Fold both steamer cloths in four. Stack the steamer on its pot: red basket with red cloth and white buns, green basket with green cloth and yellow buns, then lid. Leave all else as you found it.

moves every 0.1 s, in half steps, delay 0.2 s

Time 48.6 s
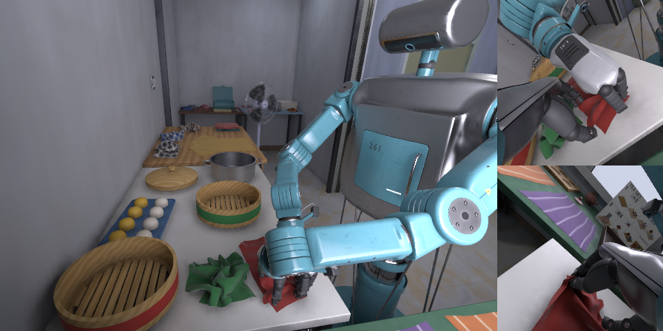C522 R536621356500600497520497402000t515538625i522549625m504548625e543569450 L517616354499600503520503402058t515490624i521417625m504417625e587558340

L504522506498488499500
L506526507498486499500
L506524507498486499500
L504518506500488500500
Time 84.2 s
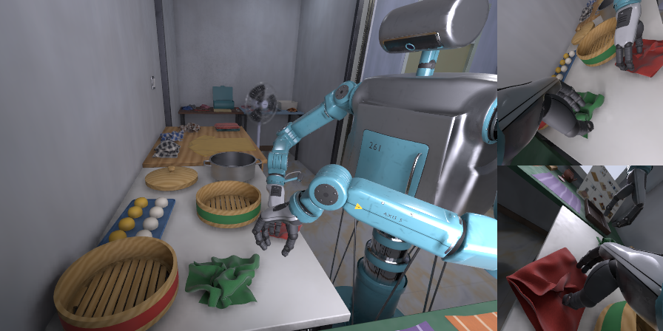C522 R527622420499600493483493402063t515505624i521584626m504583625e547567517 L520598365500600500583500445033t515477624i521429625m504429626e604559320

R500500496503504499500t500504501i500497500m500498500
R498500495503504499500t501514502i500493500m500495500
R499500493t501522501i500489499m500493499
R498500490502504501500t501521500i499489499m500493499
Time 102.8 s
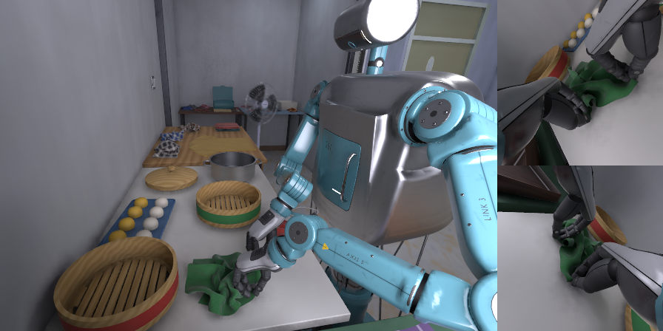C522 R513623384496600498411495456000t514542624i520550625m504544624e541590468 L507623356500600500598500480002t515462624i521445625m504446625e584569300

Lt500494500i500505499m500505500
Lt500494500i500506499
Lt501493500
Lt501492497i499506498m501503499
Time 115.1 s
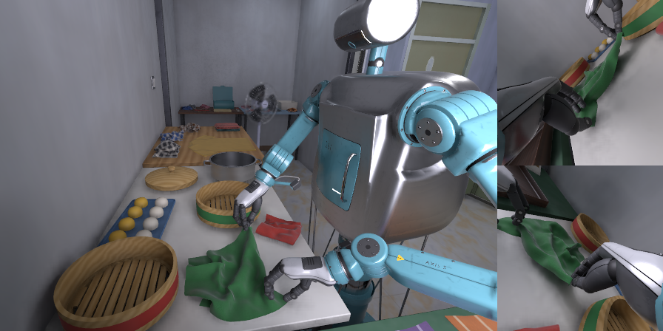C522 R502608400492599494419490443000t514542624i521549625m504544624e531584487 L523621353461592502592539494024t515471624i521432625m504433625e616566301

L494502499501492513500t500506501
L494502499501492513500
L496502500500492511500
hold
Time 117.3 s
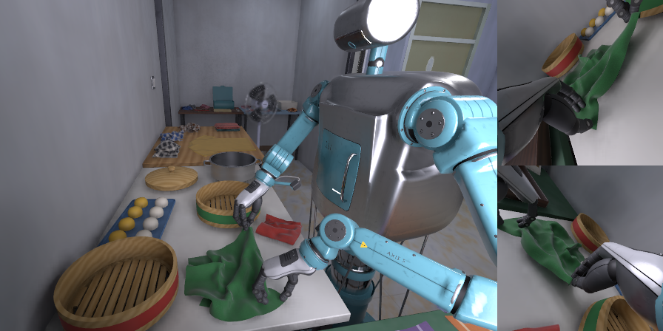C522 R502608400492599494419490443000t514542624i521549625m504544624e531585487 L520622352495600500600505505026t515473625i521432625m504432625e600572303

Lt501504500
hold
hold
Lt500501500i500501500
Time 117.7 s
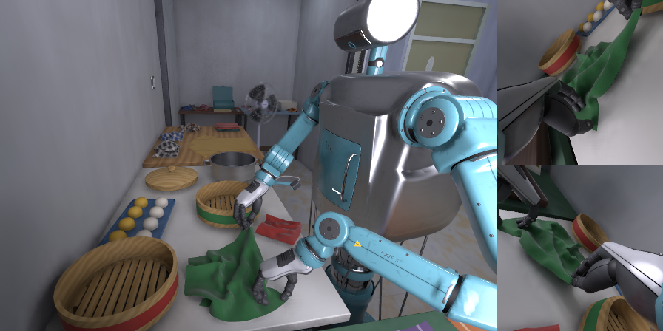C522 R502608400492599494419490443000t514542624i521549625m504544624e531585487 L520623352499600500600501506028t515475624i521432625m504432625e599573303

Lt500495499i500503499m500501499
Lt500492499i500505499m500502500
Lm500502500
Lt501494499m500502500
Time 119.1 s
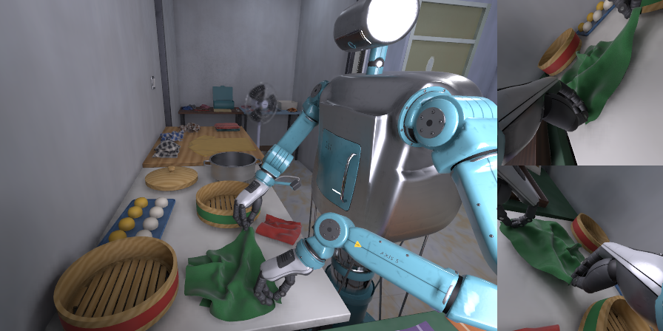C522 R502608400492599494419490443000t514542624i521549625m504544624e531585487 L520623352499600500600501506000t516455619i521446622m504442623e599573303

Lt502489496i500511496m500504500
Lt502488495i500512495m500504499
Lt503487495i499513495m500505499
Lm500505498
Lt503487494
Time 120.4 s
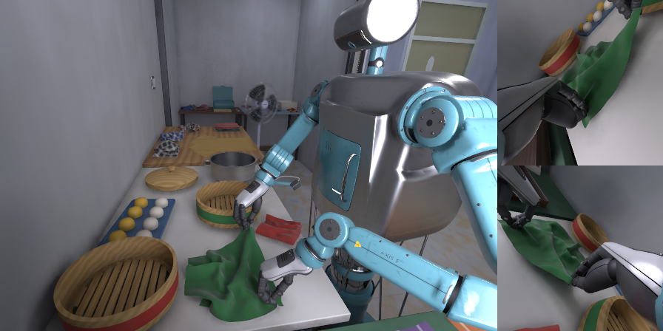C522 R502608400492599494419490443000t514542624i521549625m504544624e531585487 L520623352499600500600501506000t515452620i523447624m505450623e599573303

Li496514494
R500498500 L500498500m500503499
R500496500 L498494499500502500500
R498492499 L497488497t503484493i499517493
R498490499499498502500 L495482496499502502500i500517492m500504498
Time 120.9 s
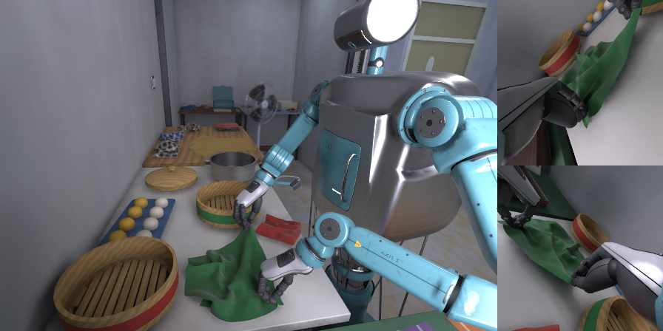C522 R502608400492599494419490443000t514542624i521549625m504544624e531585487 L520623352499600500600501506000t515452621i520446625m504450622e599573303

R498488499 L495474496500504504500t504484492i500518492
R498484499 L494468498500506504500t504483492
R498482499 L493466495500506504500
R498482499 L493466495
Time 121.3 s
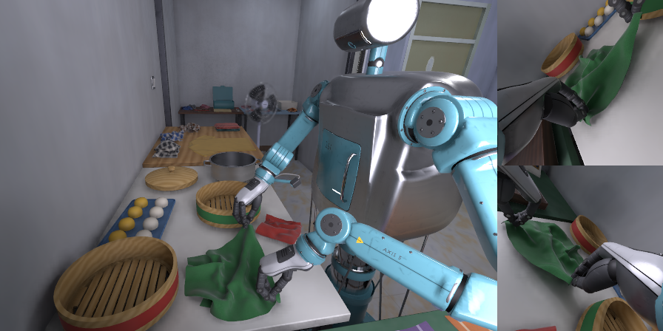C522 R502606400491599494419489442000t514542624i521549625m504544624e531584487 L519618352497600500600503503000t514451621i521447625m504451623e598571301

R498484499499498502500 L493466495500504504500
R498486499 L494470498
R497488501 L494478498499504502500
R498490499 L497484497499502502500
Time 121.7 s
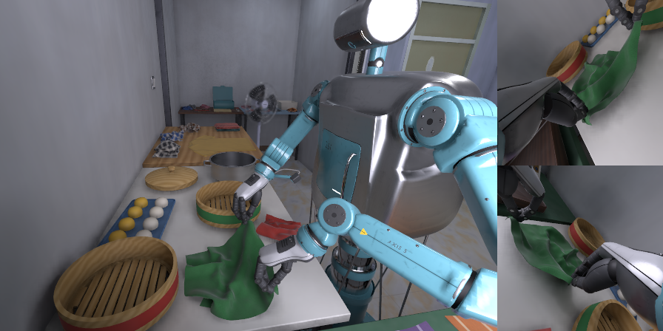C522 R501602400490599493420488441000t514542624i521549625m504544624e529583486 L518611351494600500600506500000t514451621i520446625m504451623e597568299

L499490497
L500494500
R500500500
hold
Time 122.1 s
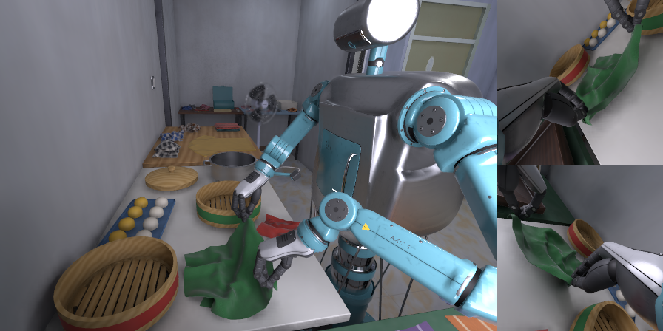C522 R501601400490599493420488441000t514542624i521549625m504544624e529583485 L517608350493600500600507499000t514451621i520446625m504451623e597566297

hold
R494492499497502501500 L493490497501500503500
R488484497497504503500 L483478493500500504500
R485478495497506503500 L480470491500498504500
R484476497498508504500 L478468490500498504500
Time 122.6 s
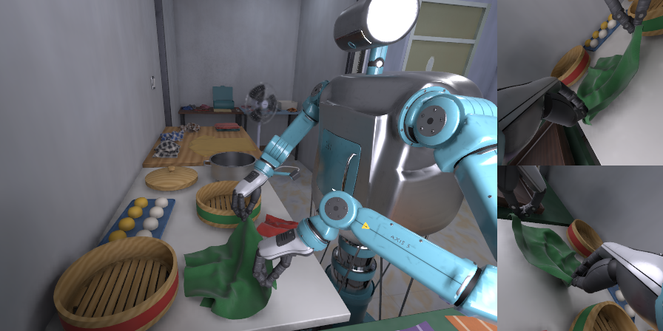C522 R500600399490599492419487442000t514542624i521549625m504544624e528583485 L516607350492600500600508499000t514451621i520446625m504451623e596566297

R482474497498508506500e487490490 L475466491499498506500
R481470494495508507500 L474462491499496508500
R478468495495510507500 L472458490500496509500
R478464495497510507500 L472454488500496509500
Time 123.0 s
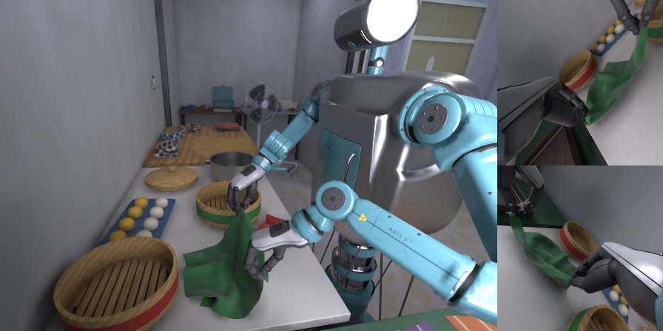C522 R496595398486599491417483447000t514542624i521550625m504544624e527582483 L511600348488599500599512500000t514451621i520446625m504451623e593565296

R476460494497510507500 L469448486500496511500
R475458493496512509500 L468446488500496511500
R473454493494512508500 L468444488500496511500
R473454493496512509500 L468442488499496513500
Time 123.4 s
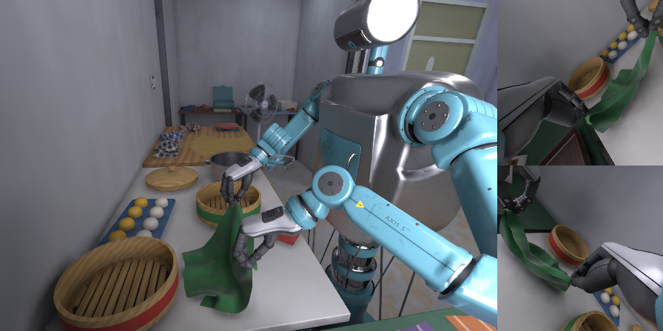C522 R492587397480597489414478453000t514542624i521550625m504544624e524580479 L505590345481598499598519503000t514451621i520446625m504451623e590564296

R475452493495510511500 L469442486499496513500
R475452493495510511500 L469444486499496513500e474486495
R476452494496510509500 L470446489499496513500
R477456492496510509500e478478480 L474448491499496513500
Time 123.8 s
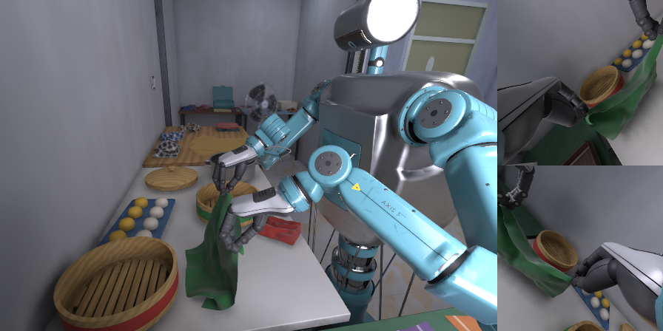C522 R486577396473595488413470461000t514542624i521550625m504544624e521577474 L498578343473596498596527506000t514451621i520446625m504451623e584562296

R479458493496508509500 L478452490500498511500
R481462494496508509500 L480456491500498511500
R483464495497506507500 L479460493498498510500
R485466495499506508500 L481464494498496510500
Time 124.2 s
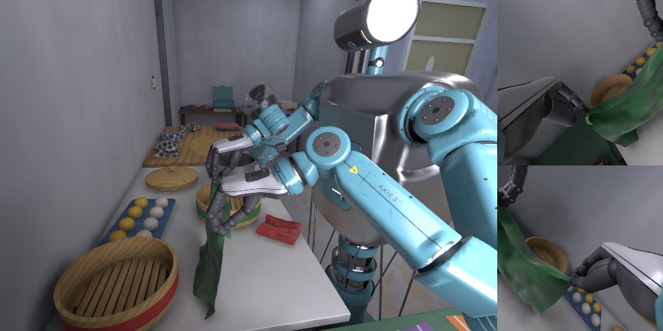C522 R481568394466593487413464468000t514542624i521550625m504544624e517573470 L492567341465594497593535508000t514451621i520446625m504451623e579560295

R486470496499506508500 L485468494499496508500
R489474495498506506500 L487470494501498507500
R493484497 L492482499500500504500
hold
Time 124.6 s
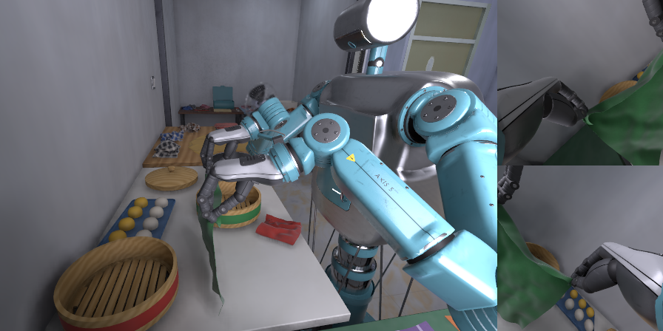C522 R477561393460591488413459472000t514542624i521550625m504544624e514570466 L488560339459591495591541510000t514451621i520446625m504451623e575559296

L500500500
hold
hold
hold
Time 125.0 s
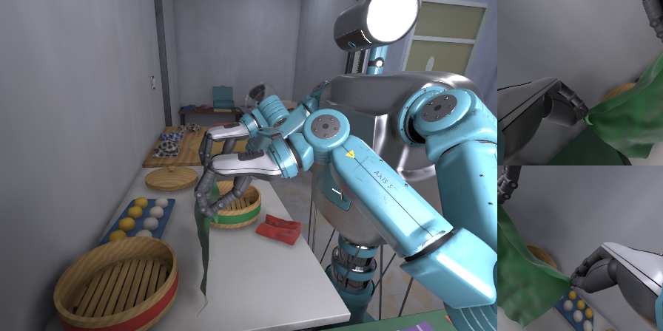C522 R477560393460591487413458473000t514542624i521550625m504544624e514569465 L488558339458591495590542510000t514451621i520446625m504451623e574559296

hold
hold
hold
hold
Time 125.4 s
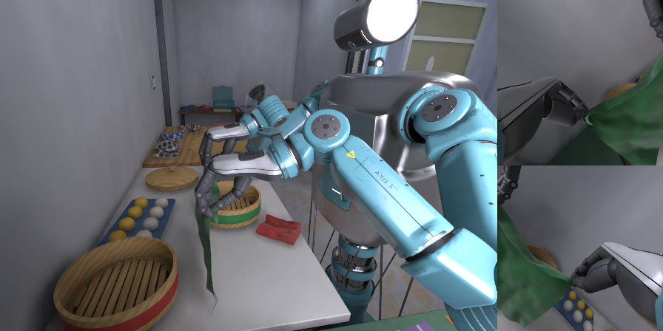C522 R477560393460591487413458473000t514542624i521550625m504544624e514569465 L488558339458591496590542510000t514451621i520446625m504451623e574559296

hold
R500498500
hold
hold
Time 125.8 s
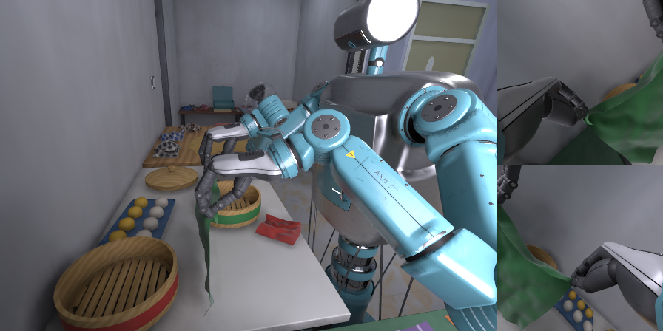C522 R477560393460591487413458473000t514542624i521550625m504544624e514569465 L488558339458591496590542510000t514451621i520446625m504451623e575559296

hold
hold
hold
hold
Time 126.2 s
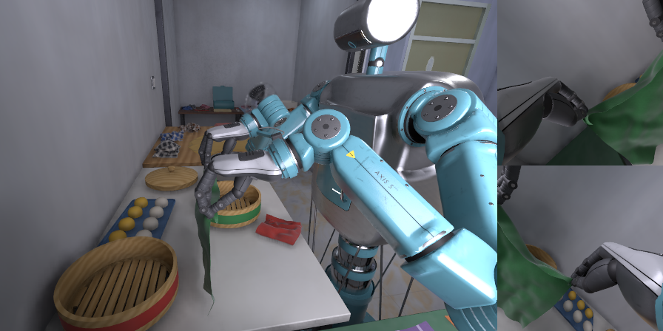C522 R477560393460591487413458473000t514542624i521550625m504544624e514569465 L488558339458591496590542510000t514451621i520446625m504451623e575559296

hold
hold
hold
hold
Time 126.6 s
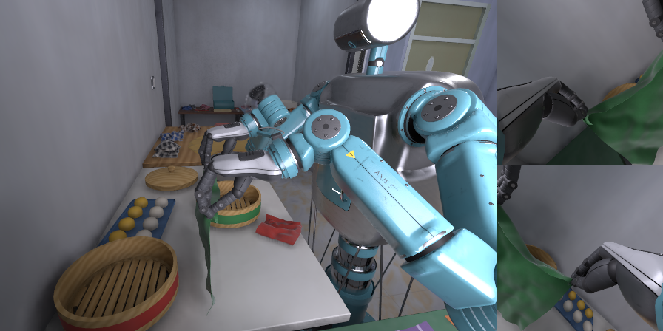C522 R477559393460591487413458473000t514542624i521550625m504544624e514569465 L488558339458591496590542510000t514451621i520446625m504451623e574559296

hold
hold
hold
R500508500 L500512500
R500514500501502498500 L501526498501498498500
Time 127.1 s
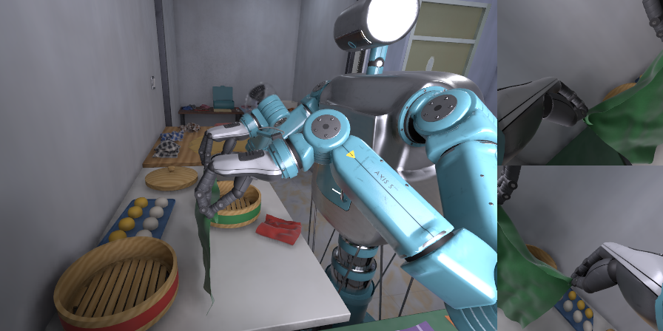C522 R477560393460591487413458473000t514542624i521550625m504544624e514569465 L488558339458591496590542510000t514451621i520446625m504451623e574559296

R500520500 L502534496
R503520499501502498500 L502534496499498497500
R502524501502502496500 L502536496500498496500
R504526502 L504536495500498496500
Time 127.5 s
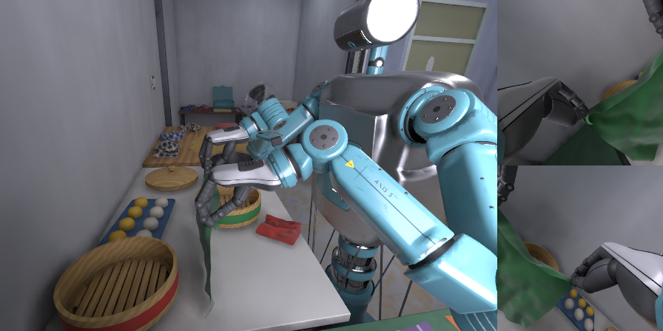C522 R477563393461591488413459474000t514542624i521550625m504544624e514570466 L488563339459591495590541511000t514451621i520446625m504451623e577560296

R510530502501500494500 L511538496501498494500
R518532503501500492500 L518536499501498494500
R530534506503500493500e512514507 L531538505501498492500
R540538509503500493500e516516509 L542538509501500492500
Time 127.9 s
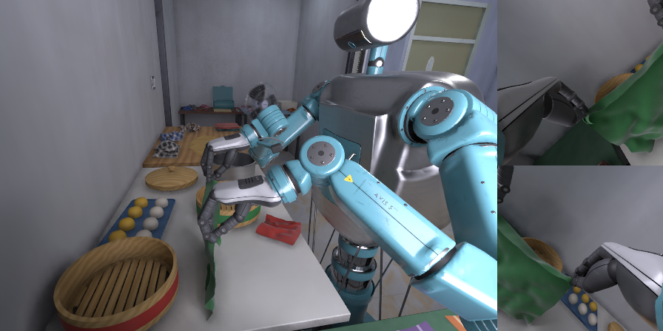C522 R479568394464593489411462474000t514542624i521550625m504544624e517572467 L489571338463593495592538512000t514451621i520446625m504451623e580562297

R548540510502500490500e520522509 L548538510502500490500
R550542511502500490500e525524507 L550538511502498490500
R544542508504500491500e524522506 L544540508500498489500
R541540507504500491500e523518508 L536538507502498490500
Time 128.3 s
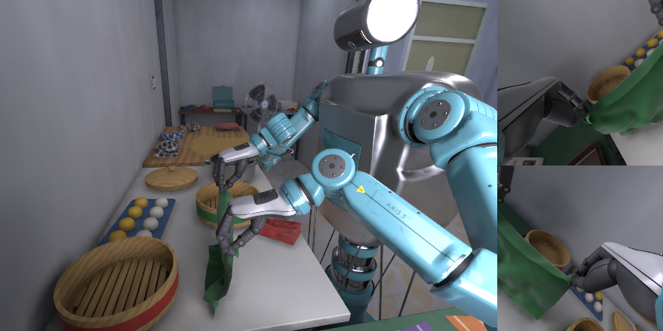C522 R487576395470595491409468473000t514542624i521550625m504544624e520576468 L498579340468595496594532513000t514451621i520446625m504451623e586563296

R536538507502500490500 L524528506
R532534507501500492500
R520522504502502494500 L502504501499500497500
hold
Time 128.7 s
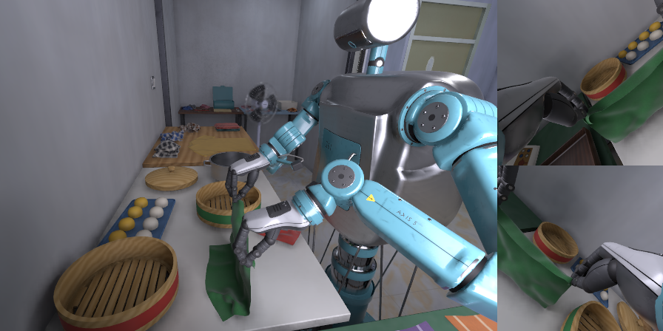C522 R496585397476597493407475473000t514542624i521550625m504544624e525580470 L505586341473596497595527514000t514451621i520446625m504451623e592563295

hold
hold
hold
hold
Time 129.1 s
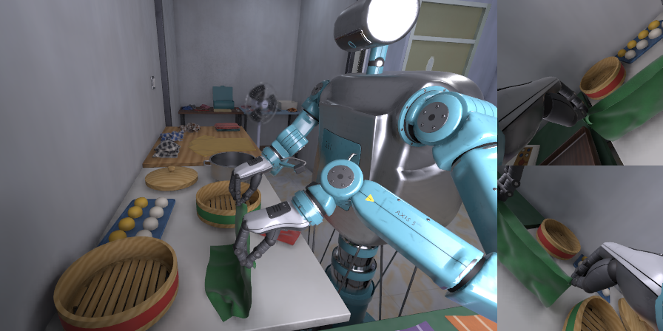C522 R497586397477597494407476473000t514542624i521550625m504544624e527582470 L505586341474597496595526514000t514451621i520446625m504451623e592563295

hold
hold
hold
hold
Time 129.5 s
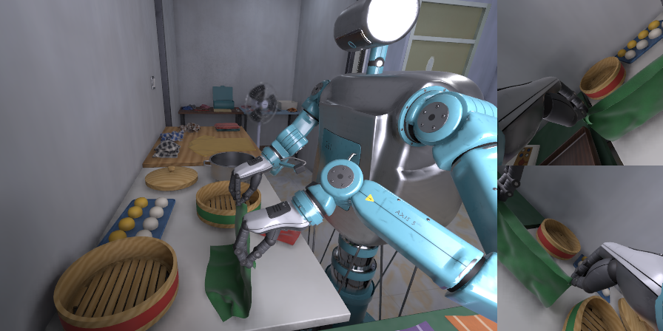C522 R497586397477597494407476473000t514542624i521550625m504544624e527582470 L505586341474597496595526514000t514451621i520446625m504451623e591563296

R498494499 L498488499501500494500
R496488498 L496474500503502488500
R494482499501498498500 L493462501503502484500
R494480499 L493456501502502479500
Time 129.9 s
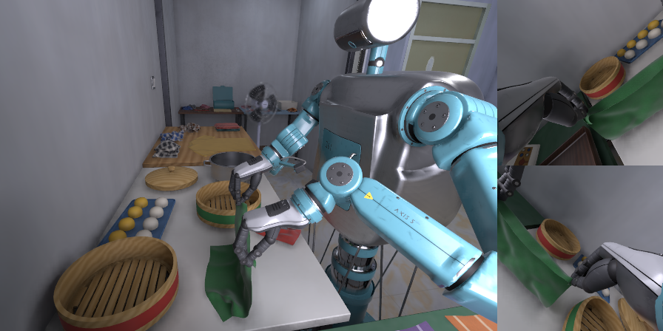C522 R497586397477597494407476473000t514542624i521550625m504544624e526581470 L505584341477597496596524514000t514451621i520446625m504451623e590563295

R494478499499500497500 L490452502503502477500
R494478499500500496500 L490454502503502477500
R494480498 L493460501502502481500
R496486498 L495468502502502486500
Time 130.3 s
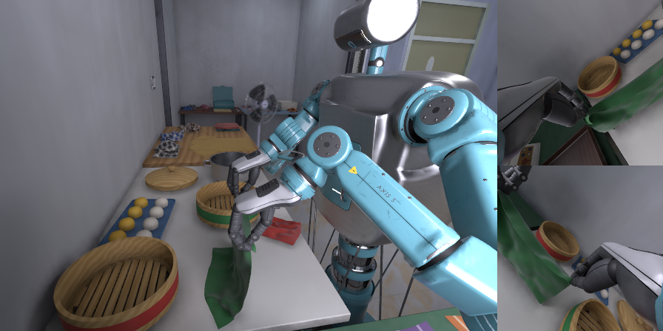C522 R496581397479598494406478472000t514543624i521550625m504544624e525580468 L504576342491600499599509513000t514451621i520446625m504451623e579561296

R498492499 L497480501501500492500
hold
hold
hold
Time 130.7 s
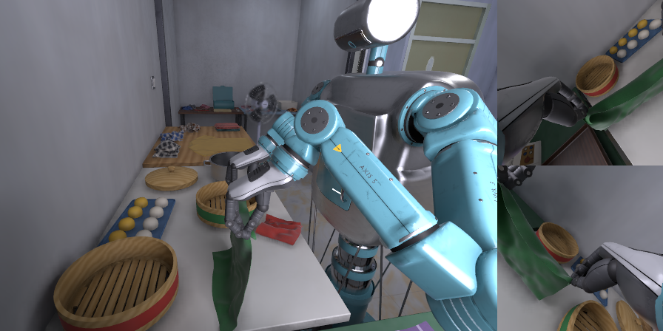C522 R495579397480598494406479472000t514543624i521550625m504544624e524579466 L503570342500600500599500513000t514451621i520446625m504451623e570558297

hold
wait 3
R503502503501500498500 L506508502501500498500
R507504505 L512518503
R511508505501500498500 L515524505500500496500
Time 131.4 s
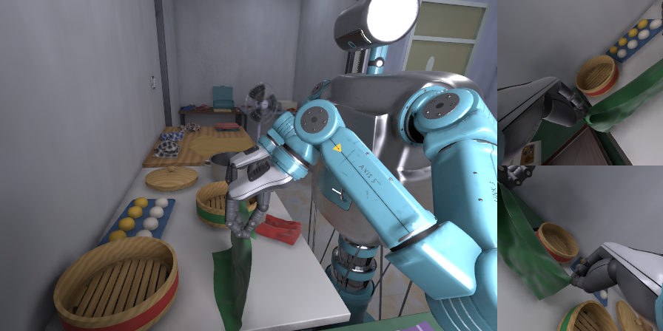C522 R495579397480598494406479472000t514543624i521550625m504544624e524579466 L503570342500600500599500513000t514451621i520446625m504451623e570558297

R513510506501500498500 L518526503
R513512506502500496500 L520530504500500496500
R513514506502500496500 L522534505502500494500
R515518505502500496500 L524538506502500494500
